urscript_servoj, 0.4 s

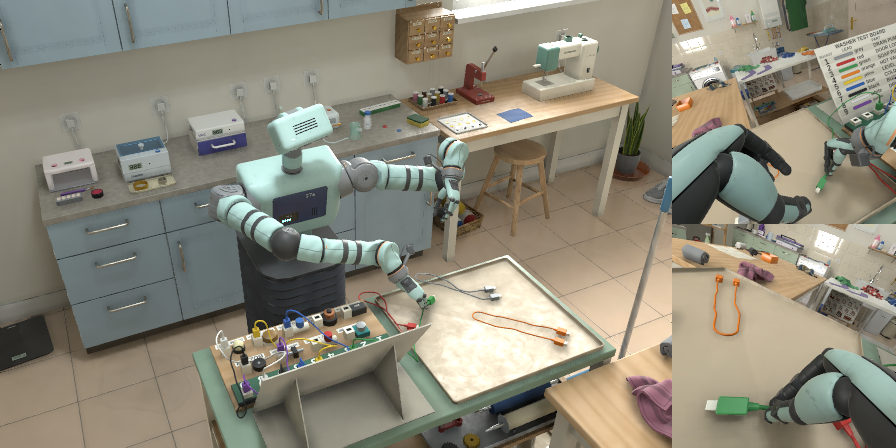R joints 106 9 -89 68 73 -60 121, 557 218 31, -2 41 -91, 100 4 -1, 0, tips 12 34 106, 14 45 106, 5 38 53. L joints 27 75 31 118 131 -109 82, 430 334 243, 0 -51 -86, -100 0 0, 16, tips 13 -19 105, 12 -59 105, 5 -36 62. Torso joints 185. Base. Camera 1845 -609 1320, -77 33 -55, 41 91 -2
servoj([1.8568, 0.1593, -1.5518, 1.1875, 1.2818, -1.0498, 2.1060]) # right
rq_move(255) # right
set_thumb([0.012, 0.034, 0.106]) # right
set_index([0.014, 0.045, 0.106]) # right
set_middle([0.005, 0.038, 0.053]) # right
servoj([0.4631, 1.3170, 0.5369, 2.0628, 2.2907, -1.8995, 1.4279]) # left
rq_move(205) # left
set_thumb([0.013, -0.019, 0.105]) # left
set_index([0.012, -0.059, 0.105]) # left
set_middle([0.005, -0.036, 0.062]) # left
set_torso([0.185])
set_base([0.000, 0.000, 0.0000])

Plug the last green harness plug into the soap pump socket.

servoj([1.8406, 0.1331, -1.5654, 1.2085, 1.2156, -1.0734, 2.2346]) # right
set_thumb([0.014, 0.051, 0.100]) # right
set_index([0.017, 0.030, 0.099]) # right
rq_move(204) # left
set_index([0.012, -0.059, 0.106]) # left
set_middle([0.005, -0.037, 0.062]) # left
set_base([0.000, 0.000, 0.0004])
